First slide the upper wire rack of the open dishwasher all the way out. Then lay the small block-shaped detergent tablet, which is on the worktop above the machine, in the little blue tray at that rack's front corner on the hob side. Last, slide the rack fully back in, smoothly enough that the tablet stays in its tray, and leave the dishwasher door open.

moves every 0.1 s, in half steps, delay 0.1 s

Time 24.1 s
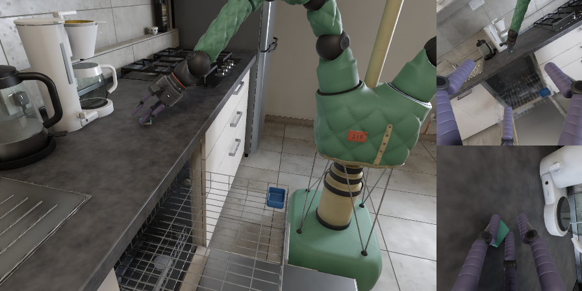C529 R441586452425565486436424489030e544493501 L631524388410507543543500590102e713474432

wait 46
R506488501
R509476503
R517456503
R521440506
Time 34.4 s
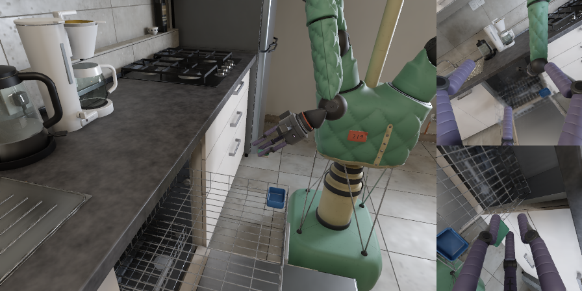C529 R539610439425564515437423513030e575497476 L631524388410507543543500590102e713474432

R568626498499512498500
R548624500499510498500e522614442
R532612501
R516586502
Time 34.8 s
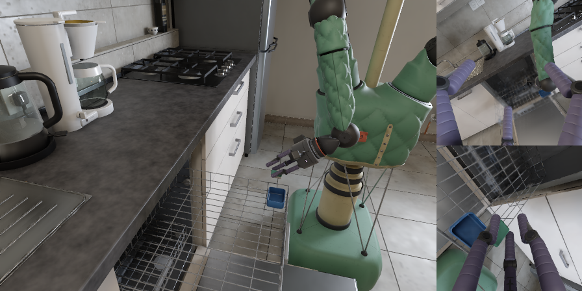C529 R550630438426564521438423517030e580513464 L631524388410507543543500590102e713474432

R507560503
R501532502
R501514502500500500500
hold
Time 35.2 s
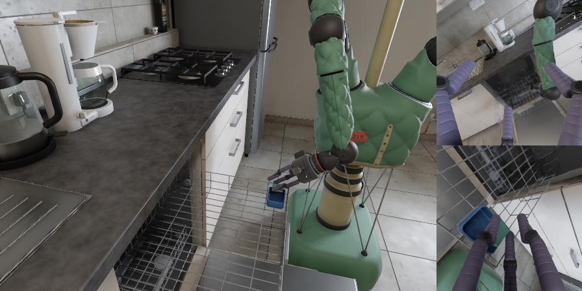C529 R552642438427564522438423519030e581524461 L631524388410507543543500590102e713474432

hold
R500496500
hold
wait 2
R498498501
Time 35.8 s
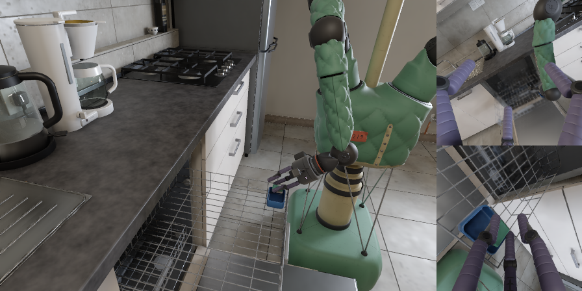C529 R552642438427564522438423518030e581525461 L631524388410507543543500590102e713474432

R497498502
hold
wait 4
R500502500
R500510500
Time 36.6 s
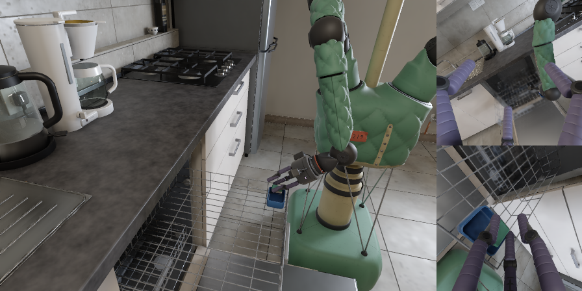C529 R552642438427564522438423518030e580525461 L631524388410507543543500590102e713474432

R500524500
R500536500
R501544502
R501546502
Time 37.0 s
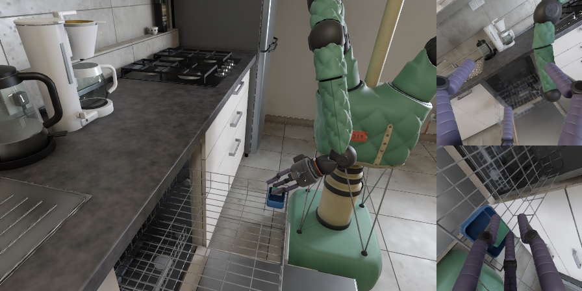C529 R552646438427564522439423518030e580528460 L631524388410507543543500590102e713474432

R501538502
R501528502
hold
hold
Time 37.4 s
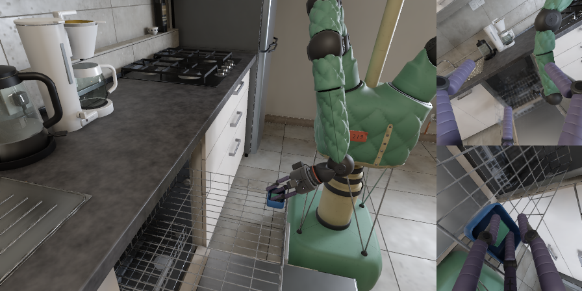C529 R552653438426564522439423518030e580535458 L631524388410507543543500590102e713474432

hold
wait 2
R501498502500500500510
R501496502500500500509
hold
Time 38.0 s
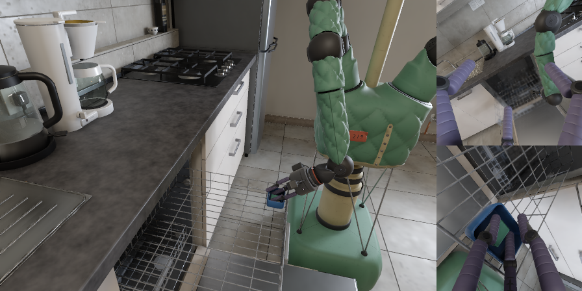C529 R552653438426564522439423519033e580535458 L631524388410507543543500590102e713474432

hold
hold
hold
hold
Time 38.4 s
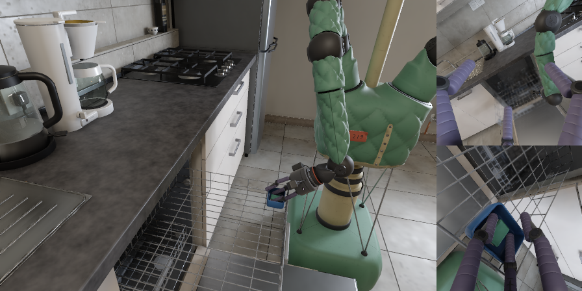C529 R552653438426564522439423519039e580535458 L631524388410507543543500590102e713474432

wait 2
R500486500
R503472501500500500503
R508446497497500499500
R513426494492504503510
R518428473481510508500
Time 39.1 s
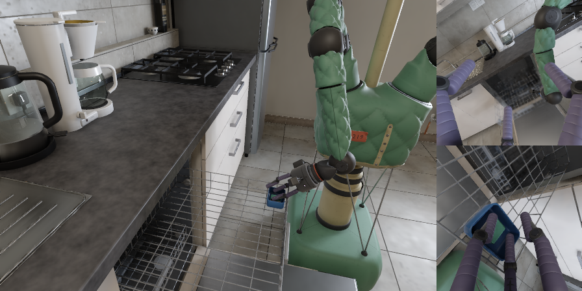C529 R553648438426564521439423519044e581532459 L631524388410507543543500590102e713474432

R524444453470516513505
R527468432462520515500
R529482421459520515506
R530492418457520514500
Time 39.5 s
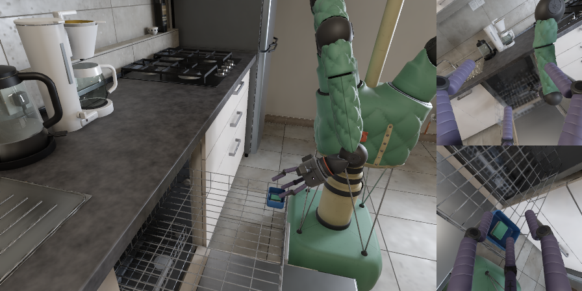C529 R557640428424562517447425539060e586526458 L631524388410507543543500590102e713474432

R530494418456520513505
R530496418456520513500
R528496419454520511505
R523502422454520511500
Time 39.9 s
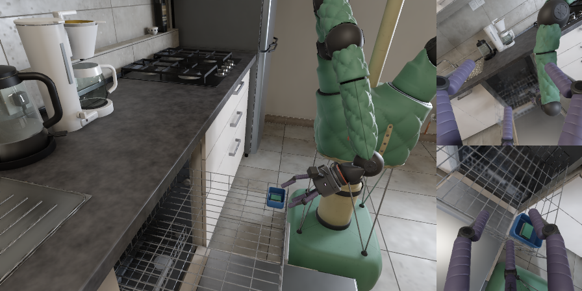C529 R562640415421560511458433562070e592530454 L631524388410507543543500590102e713474432

R516508427452518510503
R504520430453518509500
R494530432452516508504
R480544437452516508500
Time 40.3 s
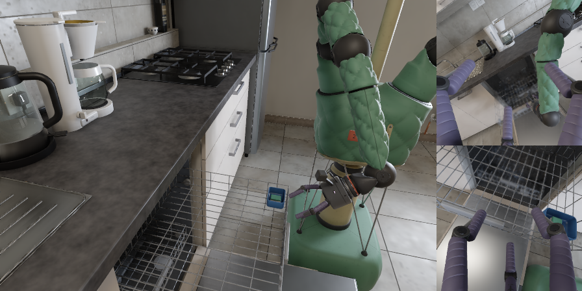C529 R563642405419558505468447579075e596535451 L631524388410507543543500590102e713474432

R469552442454516506500
R456556455462512504500
R450554468471510503500
R453544483481504500500
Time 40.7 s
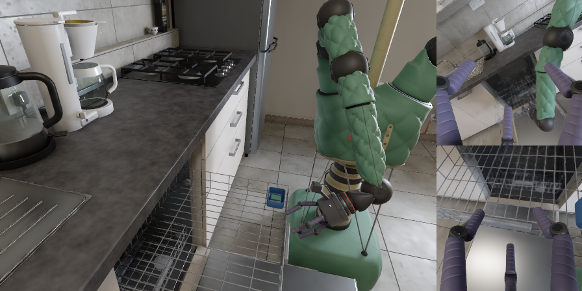C529 R559650395417555499477466591077e596546449 L631524388410507543543500590102e713474432

R461532492
R476516499
hold
hold
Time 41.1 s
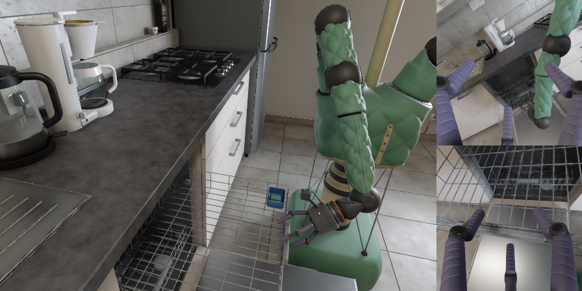C529 R553655394417555497478472593077e594553449 L631524388410507543543500590102e713474432

R498498501500500500460
R498498501500500500460
R498498501500500500460
hold
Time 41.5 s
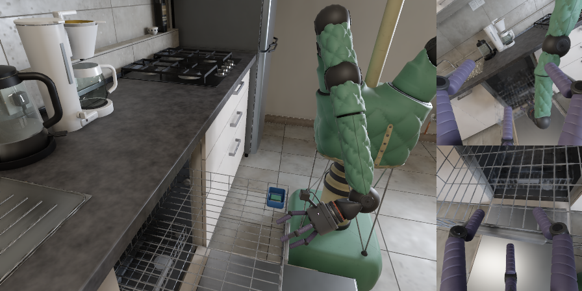C529 R552655394417555497478472593077e594553449 L631524388410507543543500590102e713474432

R499498503500500500460
R499498503500500500460
R499496503500500500474
hold
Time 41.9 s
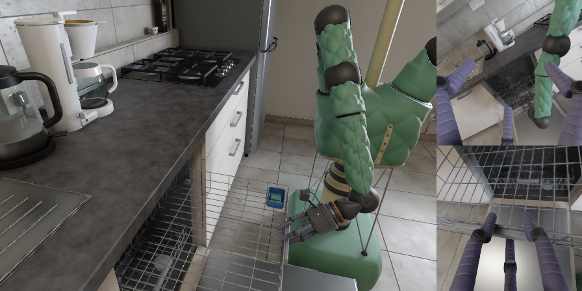C529 R553656394417555497478472593043e593553449 L631524388410507543543500590102e713474432

hold
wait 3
R491496504
R481496508
R461496514
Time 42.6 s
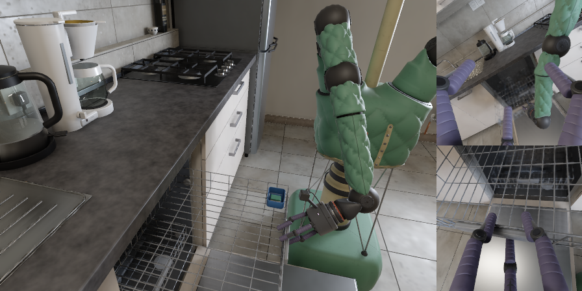C529 R552656394417555497478472593042e593553449 L631524388410507543543500590102e713474432

R438496519
R412496527
R392496533
R374496538e434502534
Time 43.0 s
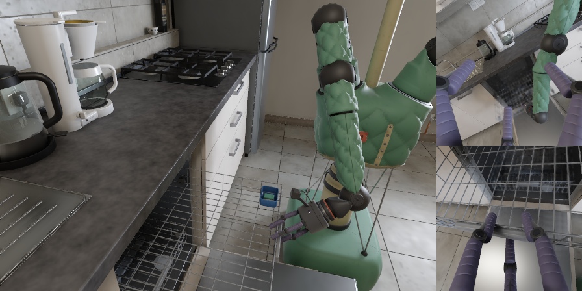C529 R545656396417556497478472593042e589552451 L631524388410507543543500590102e713474432

R365496542
R358496543
R358496543
R358496543
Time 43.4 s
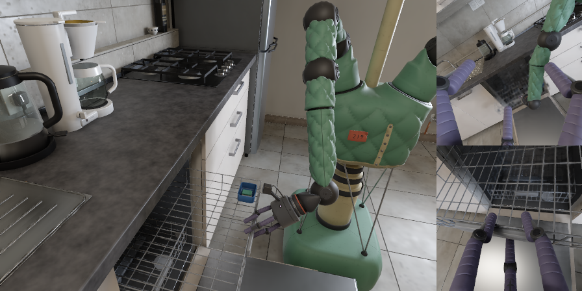C529 R525656401417556496477473593042e578552457 L631524388410507543543500590102e713474432

R358496543
R358496543
R358496543
R360496542
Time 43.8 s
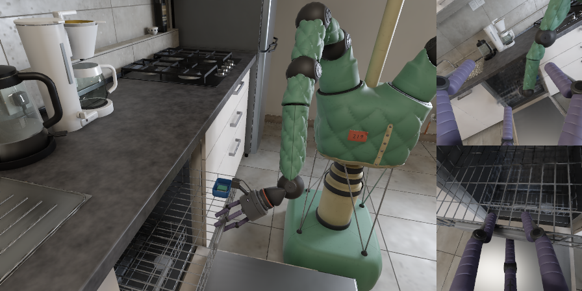C529 R503656408417556496477473593042e567552462 L631524388410507543543500590102e713474432

R360496542
R360496542
R363496543
R366496541
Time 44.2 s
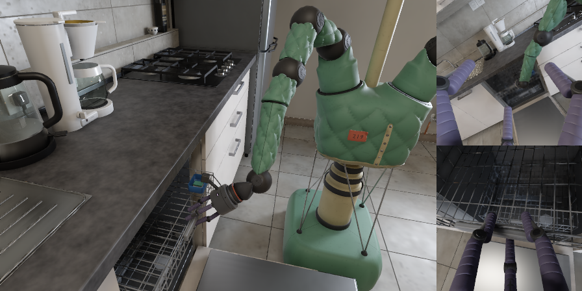C529 R478656415417556496477472593042e555556468 L631524388410507543543500590102e713474432

R375496540
R391496534
R411496528
R435496521
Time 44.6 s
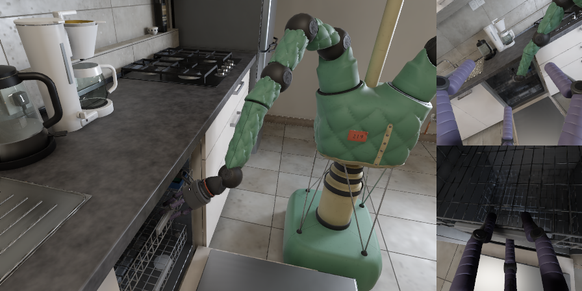C529 R460656420417556496477472593042e549559470 L631524388410507543543500590102e713474432

R458496516
R477496508
R489496505
hold
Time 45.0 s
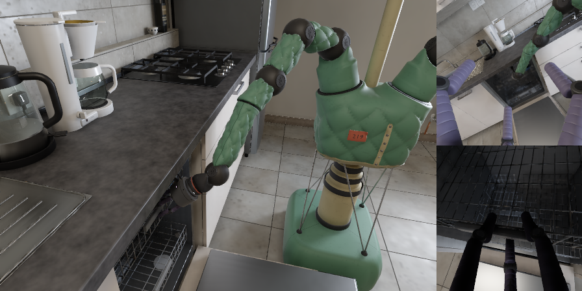C529 R452656422417556497477472593042e546562472 L631524388410507543543500590102e713474432

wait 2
R497496502
R499496503501500502528
R501496502
hold
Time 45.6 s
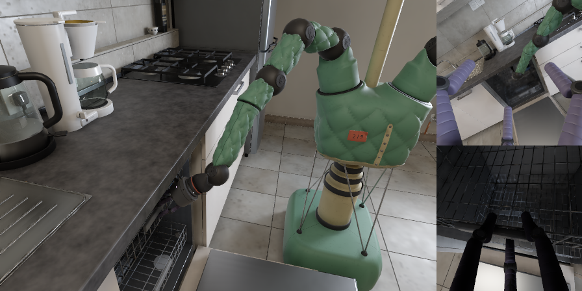C529 R452656422417556497477472593042e546562472 L631524388410507543543500590102e713474432

hold
R503496501
hold
R506494501
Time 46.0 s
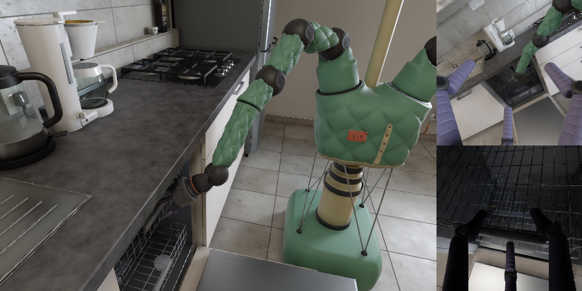C529 R451656423417555497478472593070e546562472 L631524388410507543543500590102e713474432

R513488501
R526482502
R550474503
R579468503499500503503
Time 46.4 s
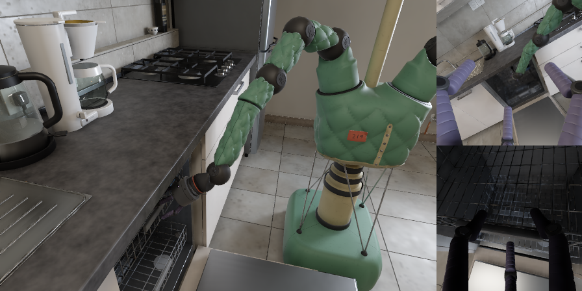C529 R453655423417555497478472593070e546561472 L631524388410507543543500590102e713474432

R608464503499500506500
R626460503499502510504e558448505
R634446500499502510500
R631430499501502512500
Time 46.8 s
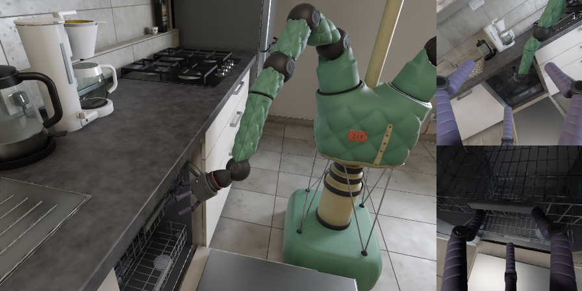C529 R470649423415553496478472593074e552552473 L631524388410507543543500590102e713474432

R625412497499500510500
R619406495499500510503
R608410493501500509500
R595418495501502509500
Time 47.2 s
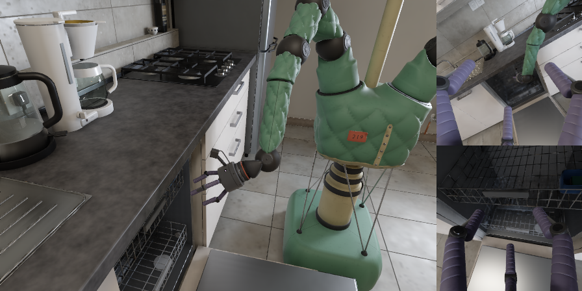C529 R489637422413548496480471594077e561539474 L631524388410507543544500590102e713474432

R572436496e529450493
R549454499501502504500e515464490
R528474498e504480488
Re499490491
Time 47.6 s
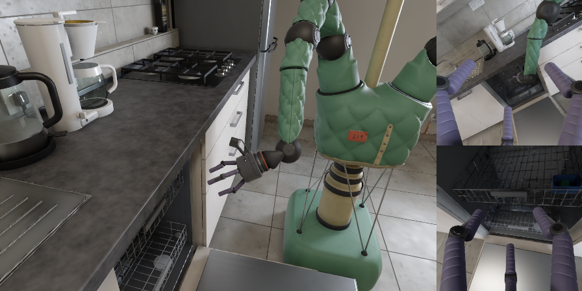C529 R501627421411545496481470594077e567529474 L631524388410507543543501590102e713474432

hold
R501496502
hold
hold
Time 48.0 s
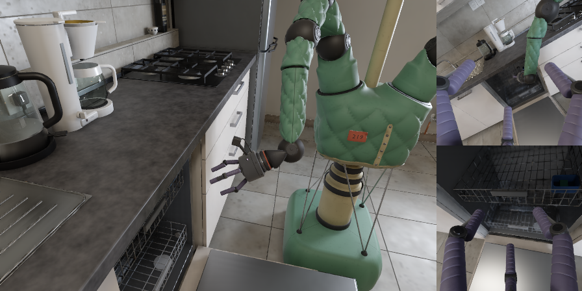C529 R502627421411545497481470594077e567528473 L631524388410507543543500590102e713474432

hold
hold
hold
hold
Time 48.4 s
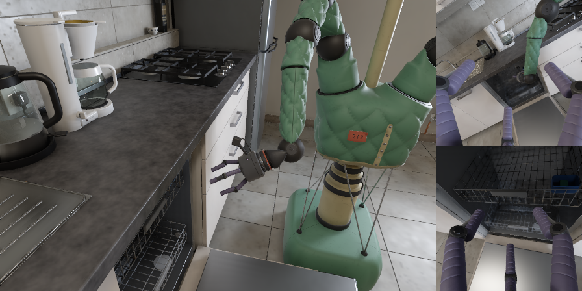C529 R502627421411545497481470594077e567528473 L631524388410507543543500590102e713474432

hold
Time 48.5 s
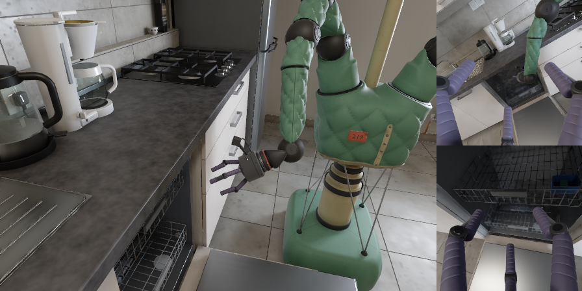C529 R502627421411545497481470594077e567528473 L631524388410507543543500590102e713474432

hold
hold
hold
hold
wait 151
done
